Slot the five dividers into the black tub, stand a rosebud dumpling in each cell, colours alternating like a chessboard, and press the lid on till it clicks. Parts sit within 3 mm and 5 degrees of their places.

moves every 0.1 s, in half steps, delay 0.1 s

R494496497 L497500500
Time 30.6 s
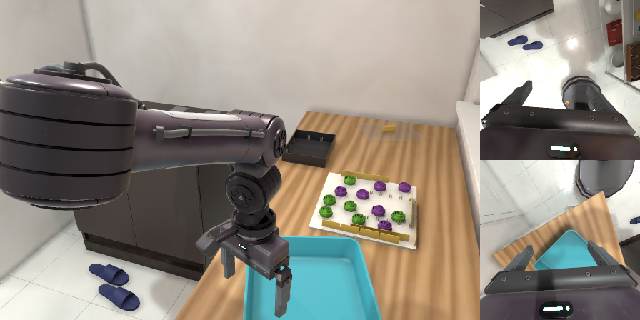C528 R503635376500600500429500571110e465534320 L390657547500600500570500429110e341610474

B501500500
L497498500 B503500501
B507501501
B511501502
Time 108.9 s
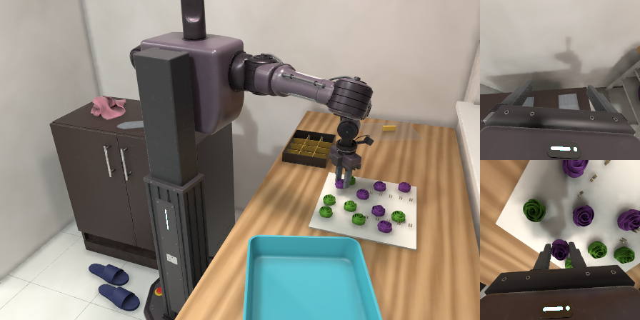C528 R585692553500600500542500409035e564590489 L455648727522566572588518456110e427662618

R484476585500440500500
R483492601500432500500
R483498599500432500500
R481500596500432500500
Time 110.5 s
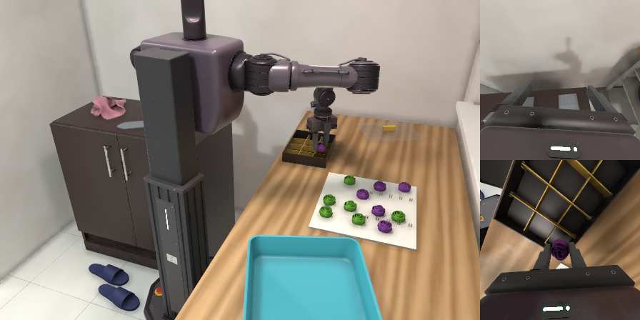C528 R576687613500600500594500533035e588593545 L455648727522566572588518456110e427663618

R498498500
R498500500
R498512498
R498524498
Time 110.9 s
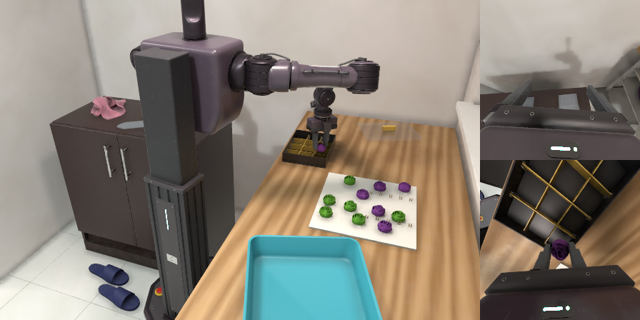C528 R576687613500600500594500533035e588593545 L455648727522566572588518456110e427663618

R498528498
R498526498
R496524500
R498522498
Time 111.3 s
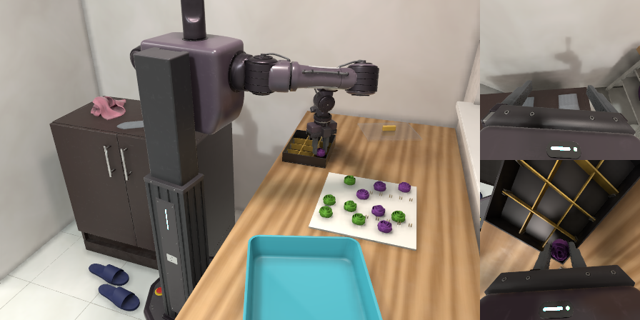C528 R576693613500600500594500533035e588595546 L455648727522566572588518456110e427663618

R498512500
hold
hold
hold
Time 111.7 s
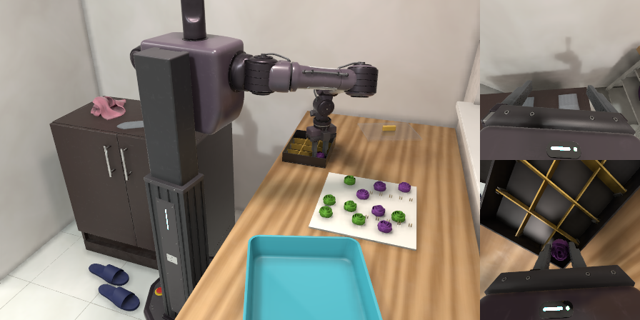C528 R576696613500600500594500533035e588597547 L455648727522566572588518456110e427663618

hold
hold
hold
R498498498500500500510
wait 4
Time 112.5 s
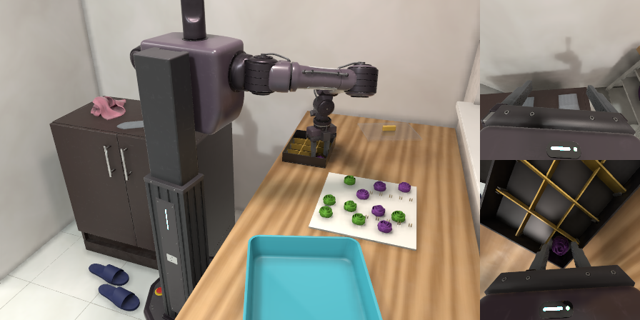C528 R576696613500600500594500533045e588597546 L455648727522566572588518456110e427663618

hold
R498472500
R497444494500502500509
R494434465500510500500
R490440432500520500500
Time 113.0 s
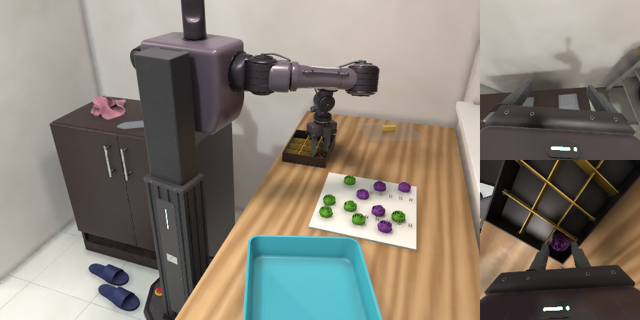C528 R576690612500600500595500532045e588595544 L455648727522566572588518456110e427663618

R489464402500528500500
R487490384500534500500
R486502378500538500500
R484502375498538500500
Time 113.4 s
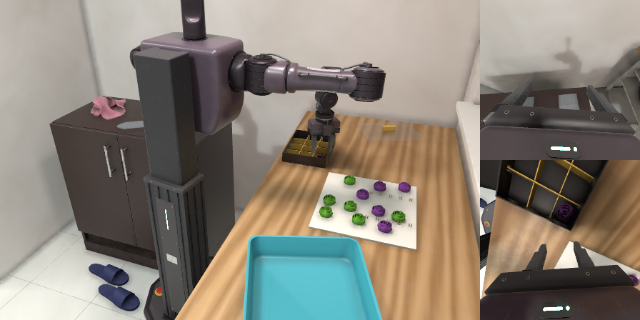C528 R573682592500600501599500512054e585592523 L455648727522566572588518456110e427663618

R484500375498536500500
R484500377500536502500e417488380
R484502377500538502500 Le502498504
R484502377500538500500
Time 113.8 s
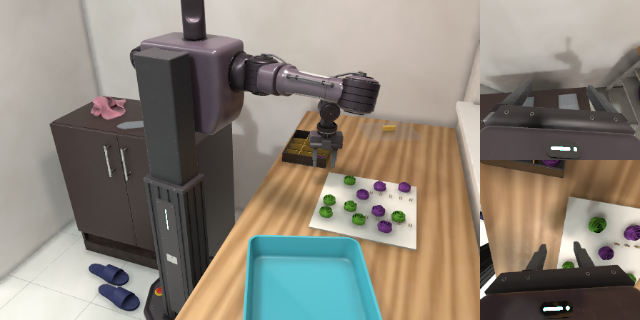C528 R571683565500600501599500483054e570590495 L455648727522566572588518456110e427663618

R486500378500536500500
R486500378498536500500
R485508382498536500500
R488518396500532500500
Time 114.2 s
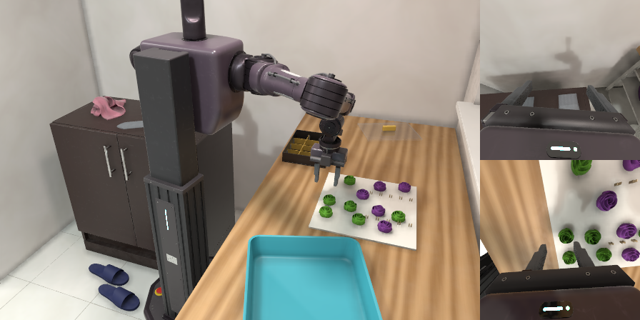C528 R567683537500600500590500456054e542582475 L455648726522566572588518456110e428662618

R492532433500520500500e462470494
R495540469500508500500e513476508
R499528490e521492508
Re506498503
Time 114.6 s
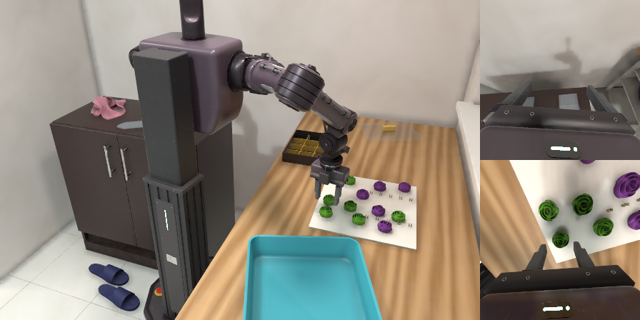C528 R566690522500600500581500442054e532576473 L455648727522566572588518456110e428662618

hold
hold
hold
hold
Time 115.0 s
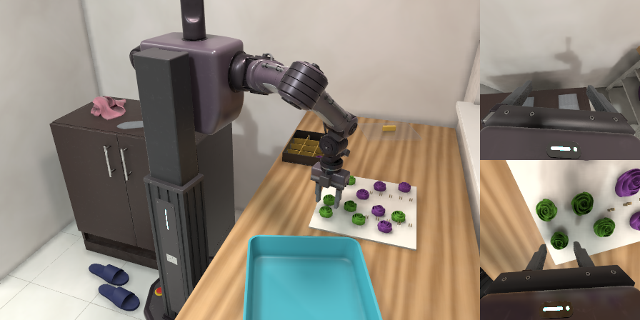C528 R566691521500600500581500442054e533575473 L455648727522566572588518456110e427662618

hold
hold
R498516502e525496509
R496534502500500500497e543496515
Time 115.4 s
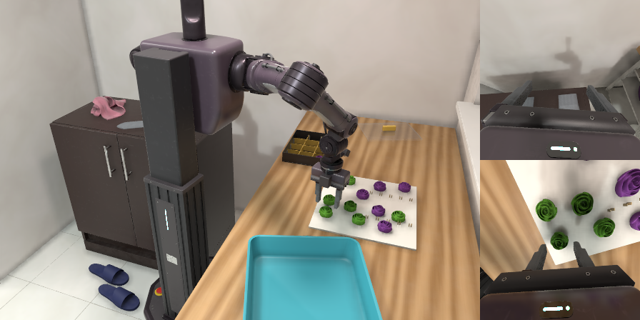C528 R566691521500600500581500442054e533575473 L455648727522566572588518456110e427662618

R498538500e535504510
R498532500500500498500
R498518500
R496504500500500500497
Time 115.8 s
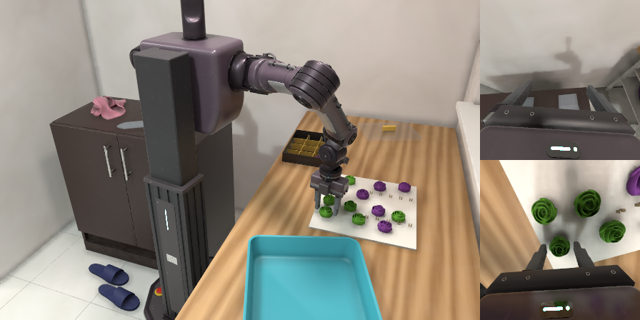C528 R566698522500600500581500442054e540576475 L455648727522566572588518456110e428662618

hold
R498498500500500500497
hold
R498498498500500498497
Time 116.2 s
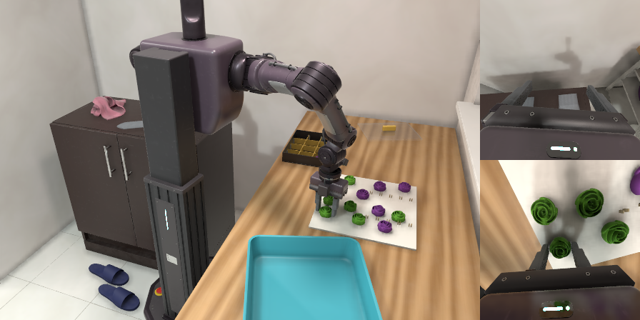C528 R566700522500600500581500442045e541576476 L455648727522566572588518456110e428662618

R498498498
R498498500500500500497
hold
hold
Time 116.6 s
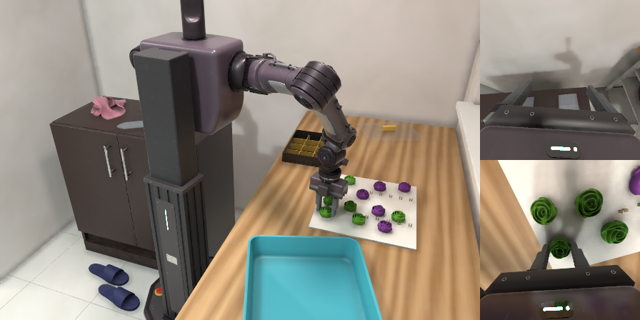C528 R566700522500600500581500442042e541576476 L455648727522566572588518456110e428662618

hold
R498498500500500500497
R496498500500500500496
hold
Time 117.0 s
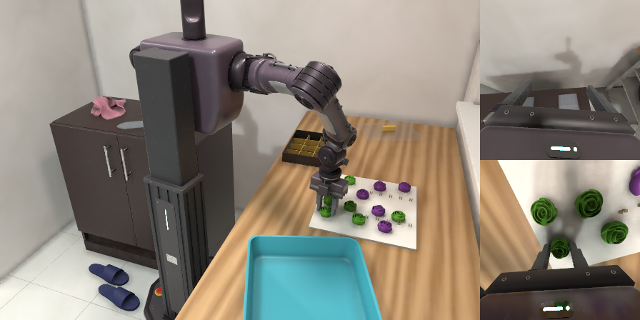C528 R566700522500600500581500442039e541576476 L455648727522566572588518456110e428662618

hold
hold
R498470498
R500440502
R503422523500500500497e472478495
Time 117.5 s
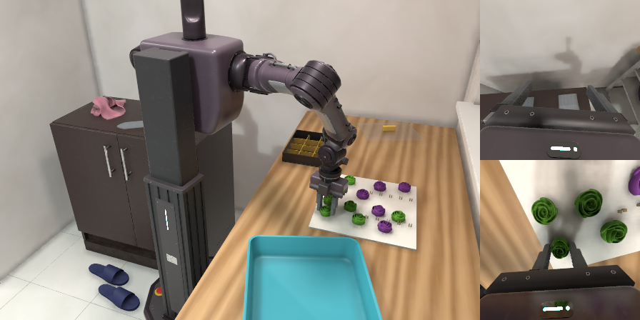C528 R566697522500600500581500442037e539575475 L455648727522566572588518456110e428662618

R509422547500500500496
R519450581500500500509
R526482612
R520498629500500500497e630556561
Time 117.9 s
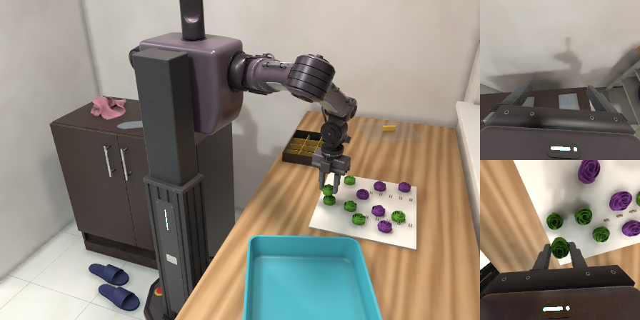C528 R568682532500600500581500442036e541573476 L455648726522566572588518456110e427662618

R507500632e622560574
R493498630e616556598
R480498627500500500509
R477498628500500500509
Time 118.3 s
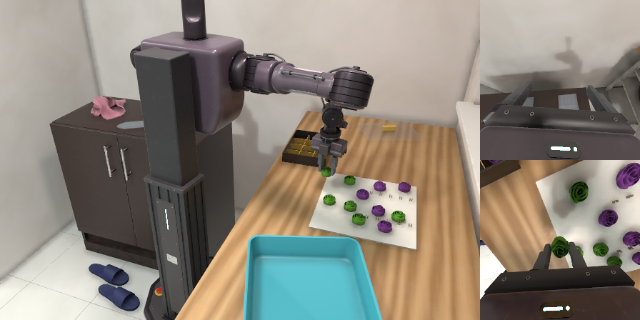C528 R571683561500600500581500442036e568585493 L456648727522566572588518456110e428662618

R479500629500500500497
R479500629500500498496
R478500626502500498509
R476500624502500500509e525508636
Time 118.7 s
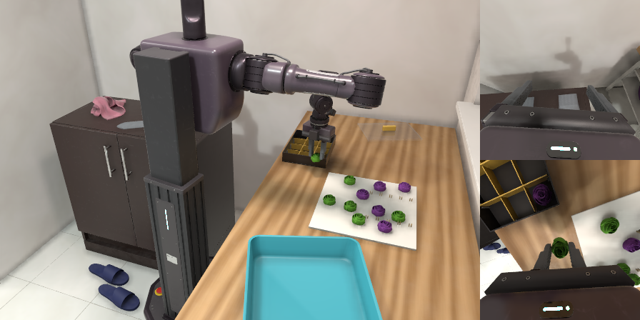C528 R567683590500600500581500441034e584595522 L455648727522566572588518456110e428662618

R479500616500500500509e513486634
R488510587e502482603
R490522549e497494560
R496516518
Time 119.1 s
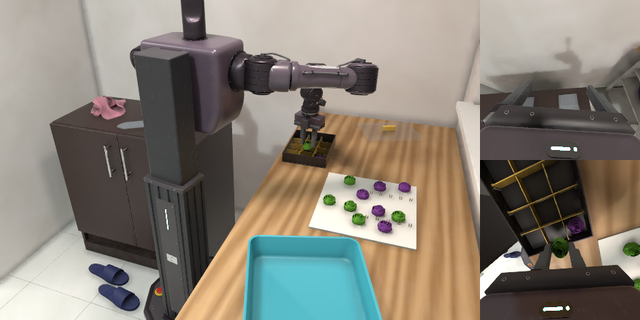C528 R563684615500600499581499441034e588594549 L455648727522566572588518456110e427662618

R498504502
hold
hold
hold
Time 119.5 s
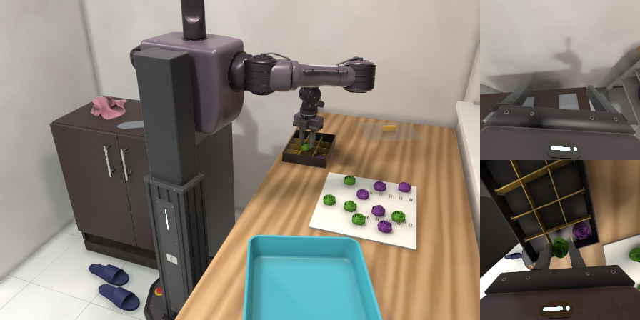C528 R563687617500600500581500441034e587595552 L455648726522566572588518456110e427662618

hold
hold
hold
R498498496
R498498496
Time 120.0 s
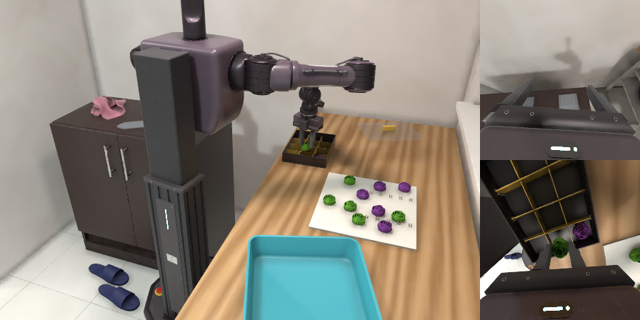C528 R563687617500600500581500441034e587595552 L455648727522566572588518456110e427662618

hold
hold
R498512498
R496526500
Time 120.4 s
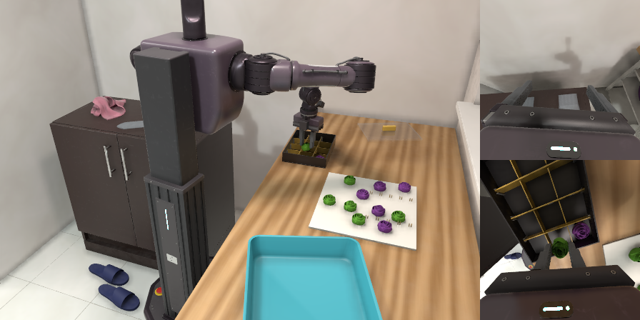C528 R563687617500600500581500441034e587595552 L455648727522566572588518456110e427662618

R496530500
R498526498
R498524498
R498522500
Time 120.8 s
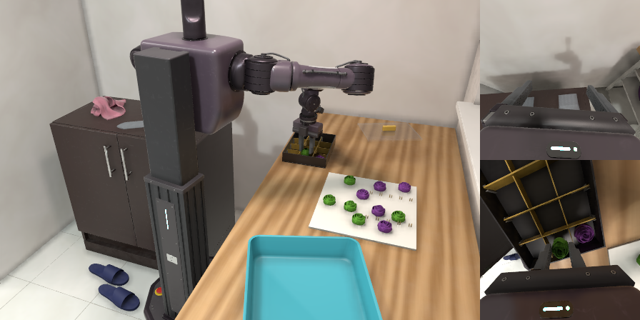C528 R563694617500600500581500441034e587597553 L455648727522566572588518456110e427662618

R498512500
R498502498
hold
hold
hold
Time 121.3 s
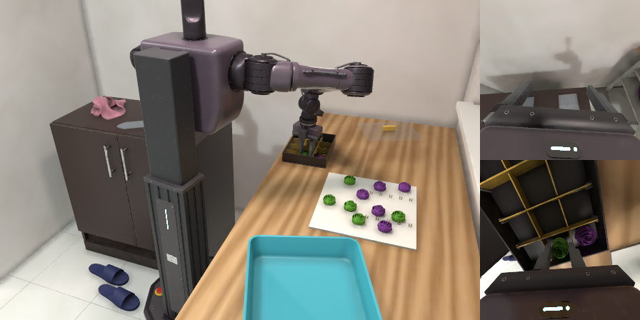C528 R563696617500600500581500441034e587599553 L455648727522566572588518456110e427662618

hold
hold
R498498500500500500511
hold
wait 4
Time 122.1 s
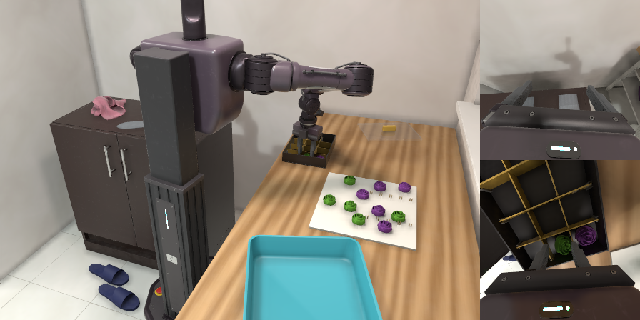C528 R563696617500600500581500441045e587599554 L455648727522566572588518456110e427662618

hold
hold
hold
R498470498
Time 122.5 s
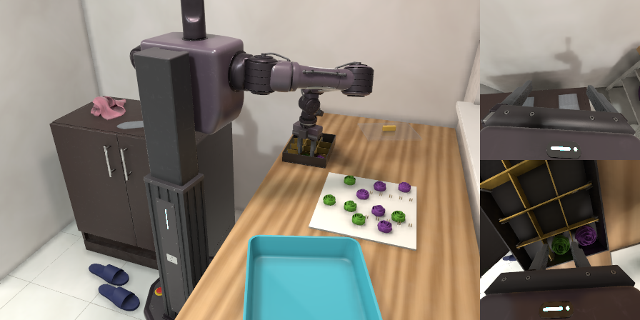C528 R563696617500600500581500441045e587599554 L455648727522566572588518456110e427662618

R501442492500502500510
R516436468500508500500
R535444438500512500500e506464426
R550466411500518500500e499468401
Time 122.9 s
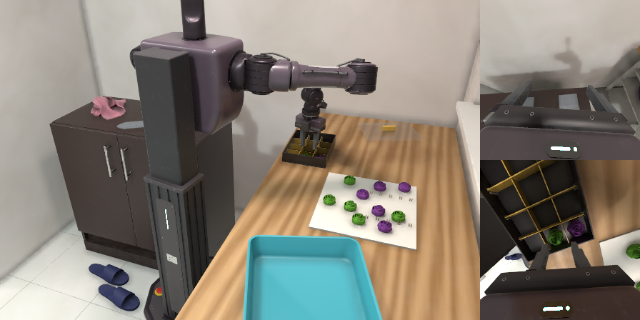C528 R565685612500600500579500438047e588595548 L455648727522566572588518456110e427662618

R558490394500522500500e487488384
R563502388500524500500
R563502388500524500500
R561500390500524500500
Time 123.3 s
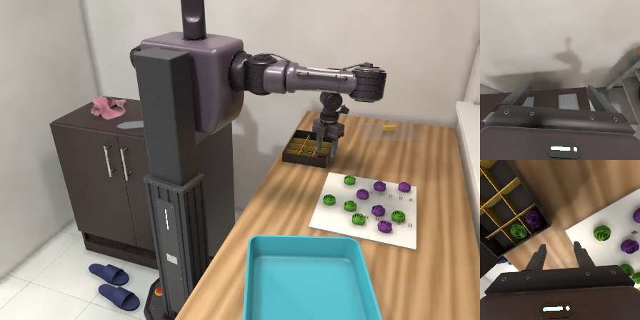C528 R579683589500600501567501426055e585591522 L455648726522566572588518456110e428662618

R560500392498522500500
R561500390498522500500
R561502390500524500500
R560508396500522498500
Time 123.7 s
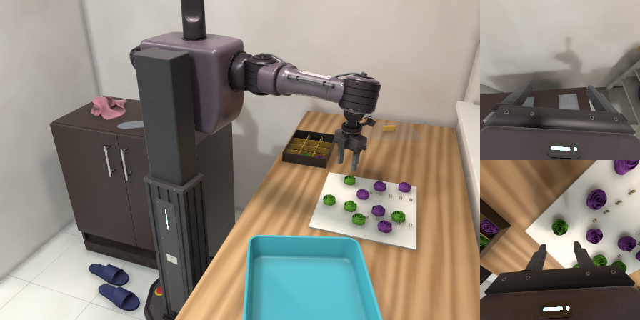C528 R591683567500600500554500416055e574591500 L455648727522566572588518456110e428662618

R553516407498520498500e468500462
R533530439498514500500e486504484
R513538471e502504500 Le498498502
R503526492
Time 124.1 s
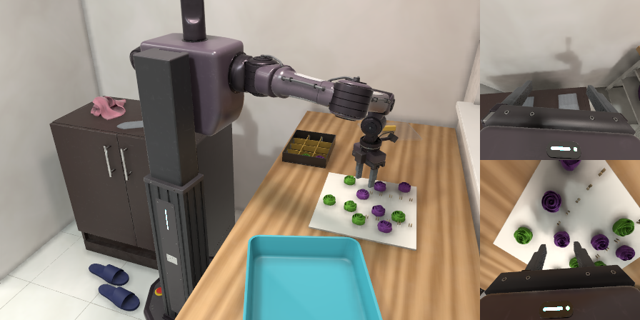C528 R603689547500600500541500409055e566590491 L455648726522566572588518456110e427663619

R500508500
hold
hold
hold
